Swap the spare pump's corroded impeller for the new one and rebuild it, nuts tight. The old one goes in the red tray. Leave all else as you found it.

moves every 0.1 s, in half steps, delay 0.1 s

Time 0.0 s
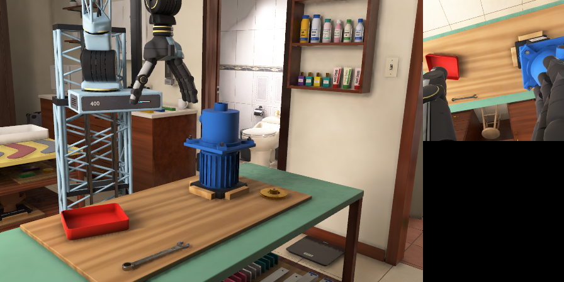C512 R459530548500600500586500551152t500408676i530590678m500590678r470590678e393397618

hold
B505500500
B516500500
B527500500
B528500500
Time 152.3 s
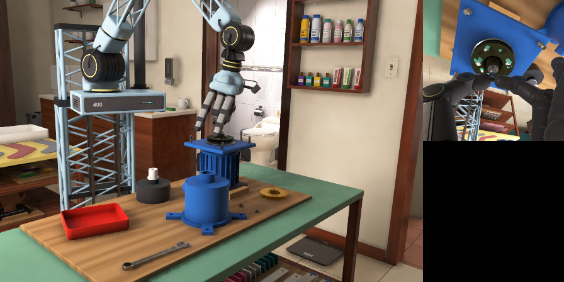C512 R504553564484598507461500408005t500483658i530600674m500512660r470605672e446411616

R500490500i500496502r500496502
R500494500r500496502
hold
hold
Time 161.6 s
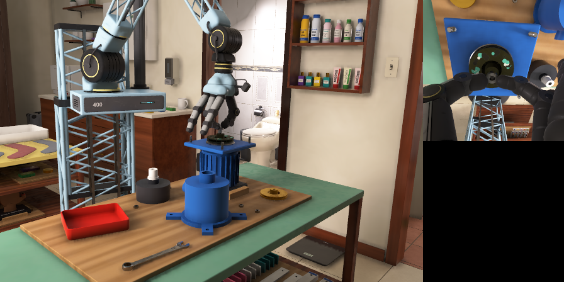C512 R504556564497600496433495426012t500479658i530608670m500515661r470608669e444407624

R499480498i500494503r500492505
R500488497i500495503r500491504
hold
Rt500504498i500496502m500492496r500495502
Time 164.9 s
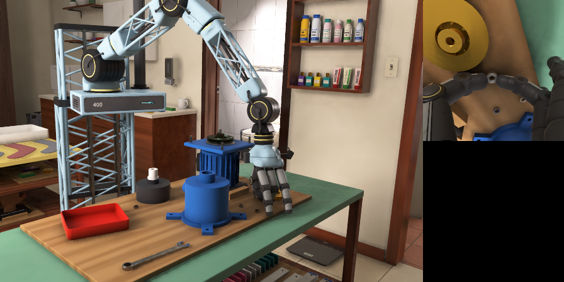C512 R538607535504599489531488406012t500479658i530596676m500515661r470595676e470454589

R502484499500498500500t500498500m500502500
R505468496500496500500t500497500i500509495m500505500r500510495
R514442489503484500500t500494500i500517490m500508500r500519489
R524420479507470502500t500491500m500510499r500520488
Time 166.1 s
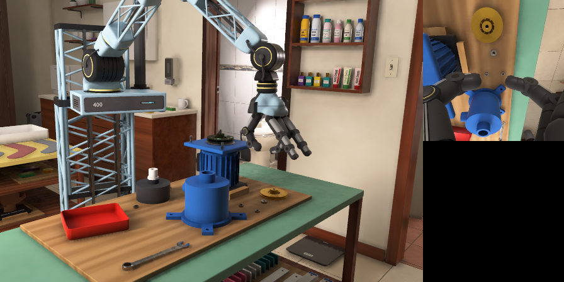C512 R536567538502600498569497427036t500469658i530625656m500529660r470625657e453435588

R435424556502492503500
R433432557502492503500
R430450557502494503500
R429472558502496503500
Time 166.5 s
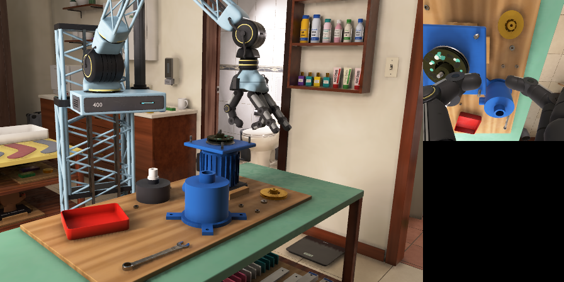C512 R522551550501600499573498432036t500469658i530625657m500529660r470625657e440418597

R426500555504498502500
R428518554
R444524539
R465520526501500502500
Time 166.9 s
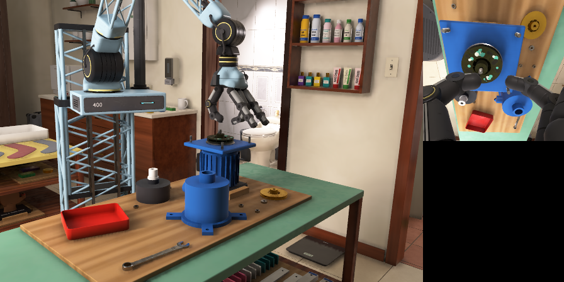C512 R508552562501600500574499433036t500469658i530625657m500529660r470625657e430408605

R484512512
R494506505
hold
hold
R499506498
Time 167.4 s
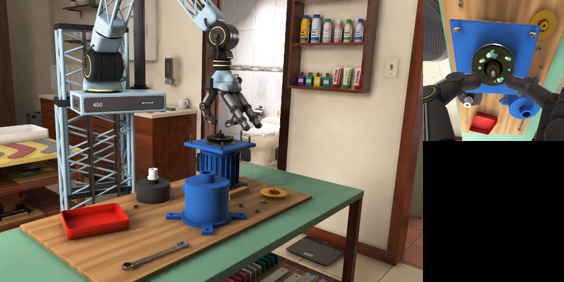C512 R504554564500600500575500433036t500469658i530625657m500529660r470625657e429407606

R499516498
R499528498
R500536497
R500534497498500501500
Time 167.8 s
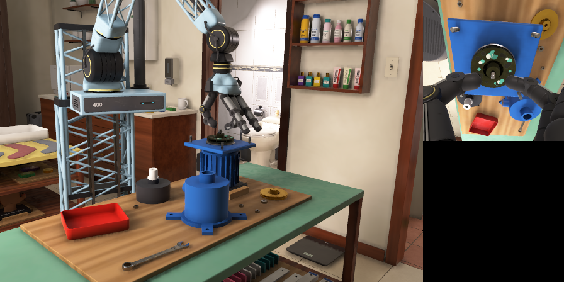C512 R504557564500600500575500433036t500469658i530625657m500529660r470625657e430408605

R499528498
R498522501
R500516500
R500508500
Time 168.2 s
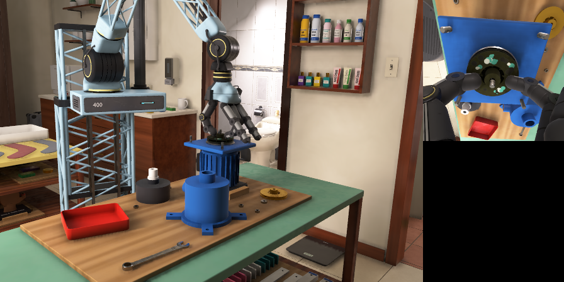C512 R504563563499600500574500433036t500469658i530625657m500529660r470625657e433411602

hold
hold
Rt500503500m500497501
Rt500505500m500496501
hold
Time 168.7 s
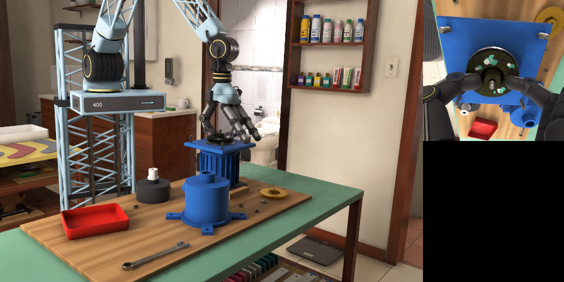C512 R504563563500600500574500433035t500470657i530625657m500528659r470625657e434411602

Rm500496501
Rm500496501
Rt500502501m500496501
Rt500503501m500496501
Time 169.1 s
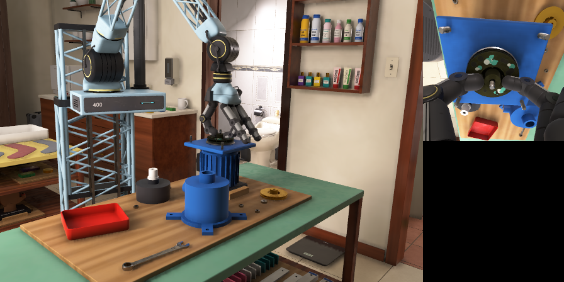C512 R504563563500600500574500433026t500473657i530625657m500523659r470625657e434411602

Rt500500501m500496501
Rt500498501m500496501
Rt500505498i500498502m500491496r500498501
Rt500513494i500495505m500482490r500495504
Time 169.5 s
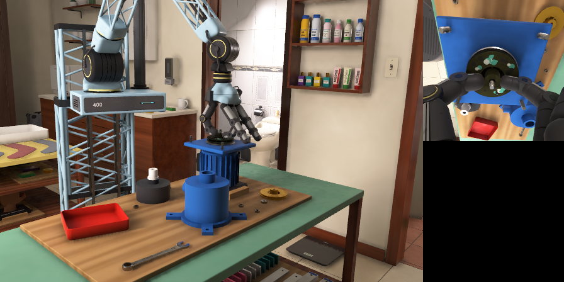C512 R504563563500600500574500433023t500473657i530625657m500520660r470625657e433411602

Rt500519491i500491508m500474484r500493506
Rt500517492i500491507m500475485r500492506
Rt500517492i500492506m500473484r500492506
Rt500517492i500492506r500492506
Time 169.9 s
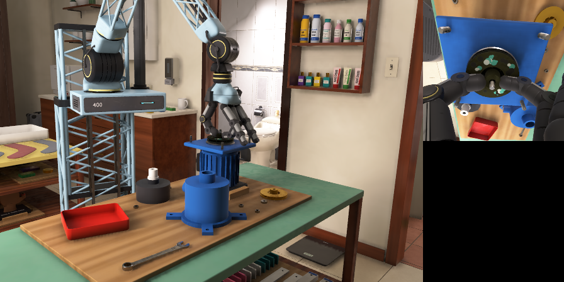C512 R504564563500600500574500433019t500476656i530616664m500519658r470616664e434411602

Ri500492505r500492505
Ri500492505r500492505
R500502500i500494504r500492505
R500498500i500493504r500492505
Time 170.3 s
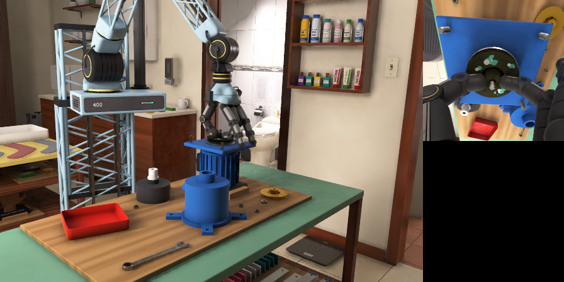C512 R504564563500600499574500433019t500476656i530606671m500519659r470607670e433411602

R500492500r500492505
R500484500i500497502r500493504
R500472500i500497501
R500462500
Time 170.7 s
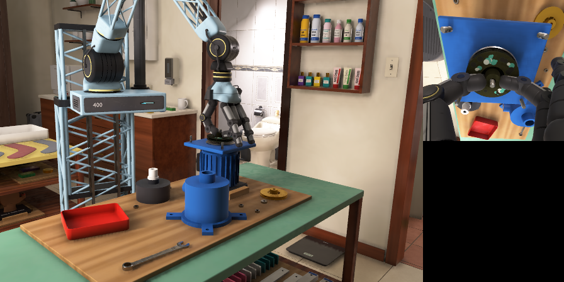C512 R504562563500600500575500433018t500477657i530602674m500519659r470599675e433411603

R499454498i500499500
R495448494i500497501
R483450480500498500500
R462462459
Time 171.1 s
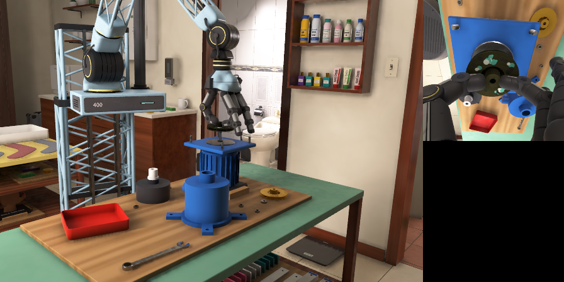C512 R504552563500600499575500433018t500477657i530598675m500519659r470598676e429407606

R446478441502496499500i500497501m500472482r500499500
R437494432502494499500
R434506432500494500500e465504466
R435512433500494503500r500498500
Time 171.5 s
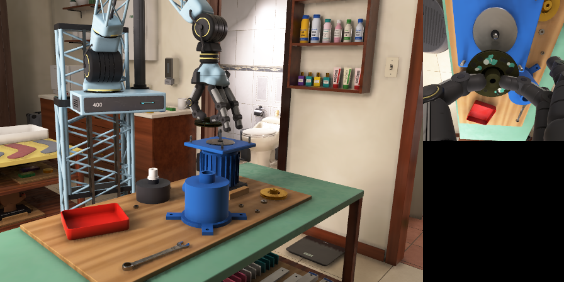C512 R492549550500600500577500436018t500477657i530595676m500519659r470596676e422405605

R434518435501492502500
R436522438500490500500
R436528438500488500500
R437534439498488501500
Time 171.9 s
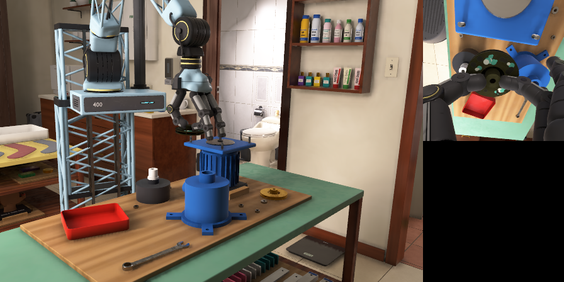C512 R479553537500600500581500441018t500477657i530595676m500519659r470594676e415407597

R439538441498488501500
R438540444500488500500
R437542442499486498500
R437544442499486498500
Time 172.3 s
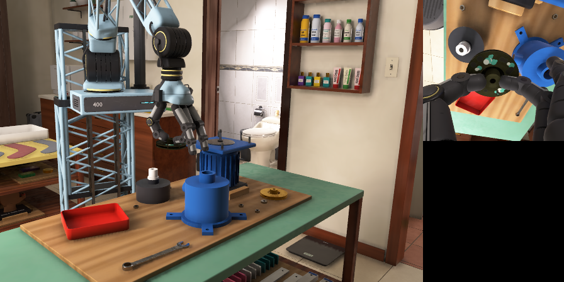C512 R466562525499600501586501449018t500477657i530595676m500519659r470594676e411412588

R438544444498486501500
R440544443498486501500
R439544441500486500500
R437544442500486500500
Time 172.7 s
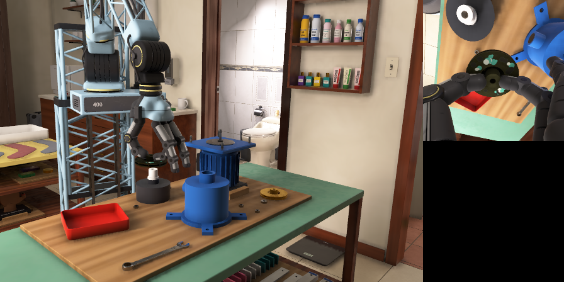C512 R453572513500600500591500458018t500477657i530595676m500519659r470594676e405418578

R437544445498486501500
R441544444497486500500
R440542443499486498500
R437544442500486500500
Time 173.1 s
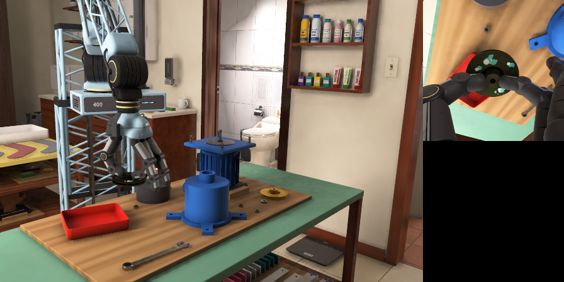C512 R440581501500600500595500468018t500477657i530595676m500519659r470594676e398426569

R438542444498488501500e456548458
R443540447498488501500e460546463
R452532456499490498500e469538471
R467522469499492498500e480526480
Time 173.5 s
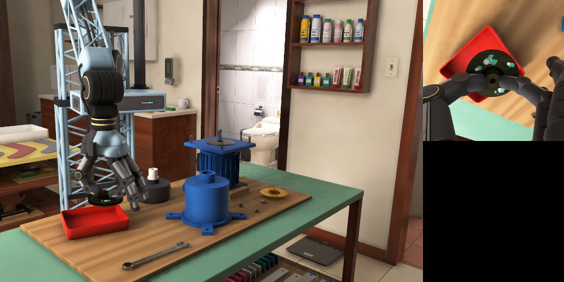C512 R427590489499600500597501477018t500477657i530595676m500519659r470594676e389436560

R484512485
R494502495498498501500
hold
hold
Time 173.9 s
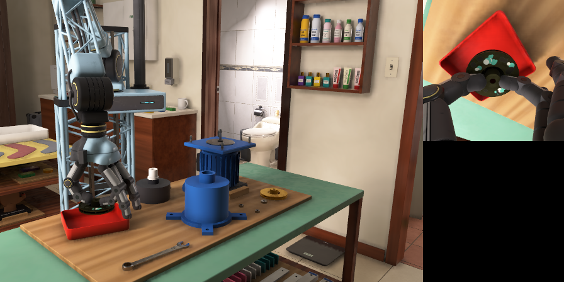C512 R424593486500600500598500480018t500477657i530595676m500519659r470594676e386440557

R498502501
R494508502
R492516503
R491524504
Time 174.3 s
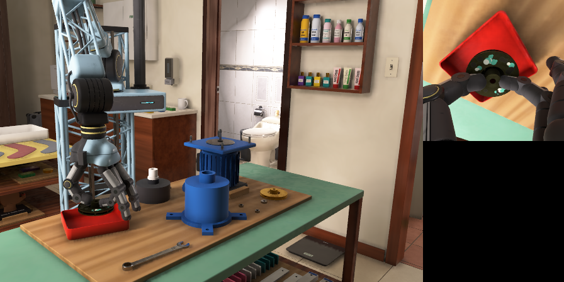C512 R423594487499600500598500480018t500477657i530595676m500519659r470594676e386441557

R495530504
R497532502
R498528501
R500524500
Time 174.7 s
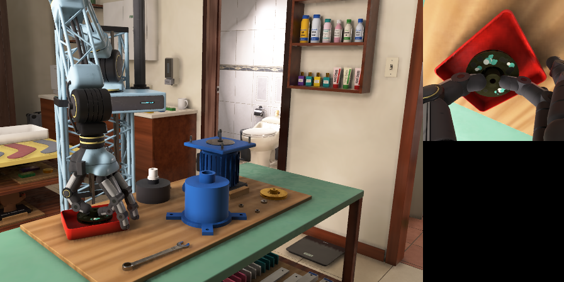C512 R422601487499600500598501480018t500477657i530595676m500519659r470594676e387444555

R500518500
R500512500
hold
R501500502
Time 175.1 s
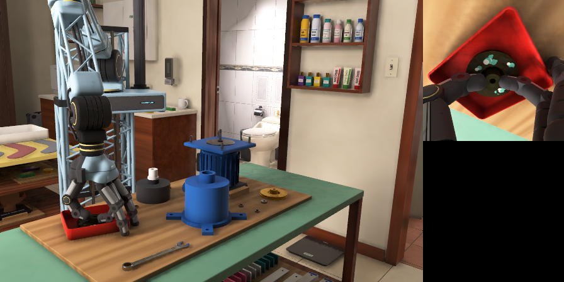C512 R422605487500600500598500480018t500477657i530595676m500519659r470594676e387447553

Rt500516493m500472481
hold
R500502500t500512495m500478487
R500500500t500504498m500492496
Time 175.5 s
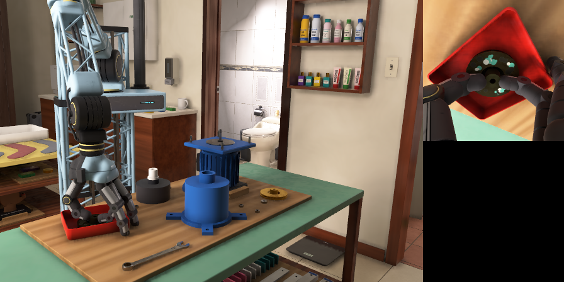C512 R422605487500600500598500480018t500477657i530595676m500518659r470594676e387447553

Rt500500499m500499500
R500498500t500499499m500501500
R500496500
Rt500499499m500500499
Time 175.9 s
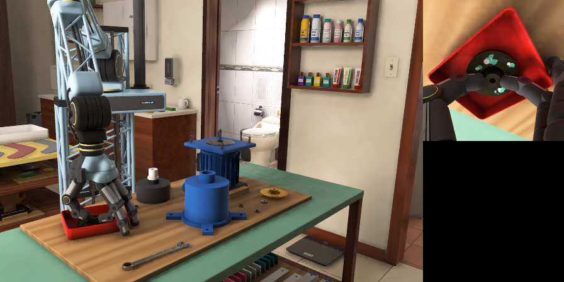C512 R422604487500600500598500480022t500475657i530595676m500520660r470595676e387447553

R501494502t500497499i500502499m500502499r500502499
R501484502t500493501i500511494m500508499r500511495
R506470501t500493501i500520489m500510500r500516491
R517456500500504500500t500496501i500520488m500507500r500521488
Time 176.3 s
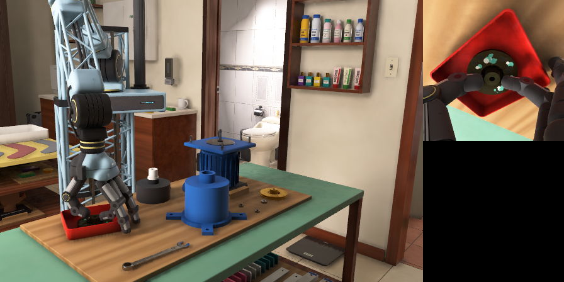C512 R422602487500600500598500480030t500471657i530600673m500524659r470600673e387446554

R537448500500508500500i500518488r500519487
R566452501500514500500i500512491r500514490
R587458503502518499500r500508493
R600466503502520499500i500504496r500505496
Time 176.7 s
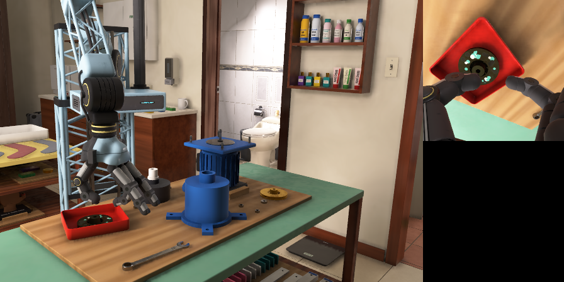C512 R432592487500600500596500473038t500468657i530621660m500529660r470621660e391440557

R604466502500522500500i500502498
R608466502500522500500
R610466503500522500500
R607466503500522500500
